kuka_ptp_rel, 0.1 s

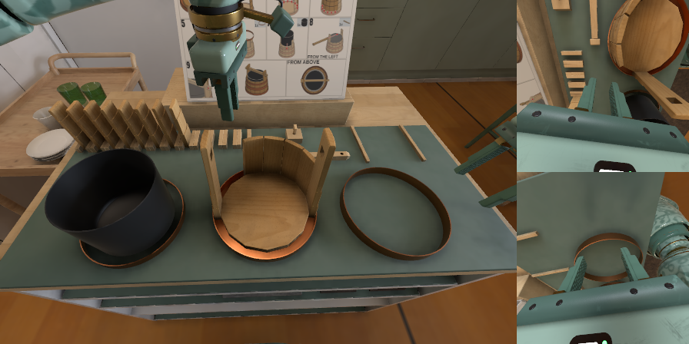R joints 54 91 -33 115 144 -105 147, 408 -395 103, 0 33 -94, -100 0 0, 60. L joints 121 16 -90 84 144 -116 4, 535 37 181, 1 -2 -100, -97 24 -2, 24. Torso joints 207. Base. Camera 202 -3 413, 62 -2 -78, -3 -100 0

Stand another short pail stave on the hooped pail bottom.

L: PTP_REL {A1 -2.06, A2 1.27, A3 2.56, A4 -2.86, A5 0.29, A6 -3.89, A7 -10.60}
